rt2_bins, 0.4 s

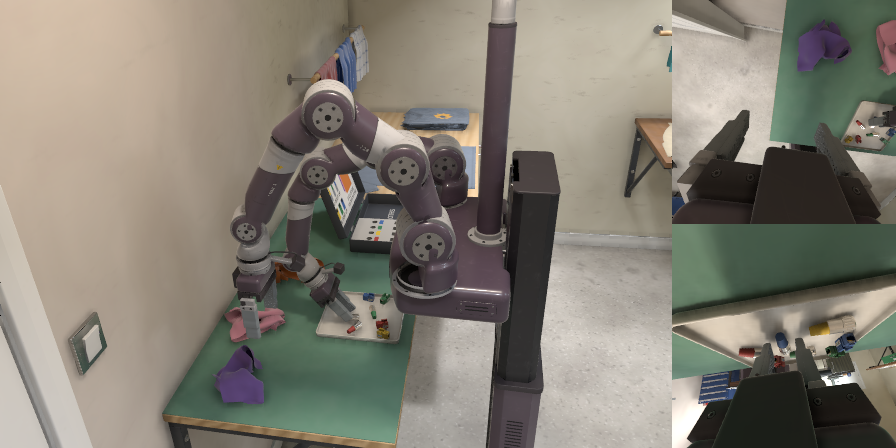R 308 -123 28, -62 -4 -78, 6 -100 1, 32. L 391 268 291, 0 0 -100, 0 -100 0, 94. Base. Camera -45 1204 1040, 24 -85 -47, -97 -24 -6

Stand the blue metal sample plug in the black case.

0 128 128 125 128 128 128 168 128 128 128 128 128 128 0 128 128 128
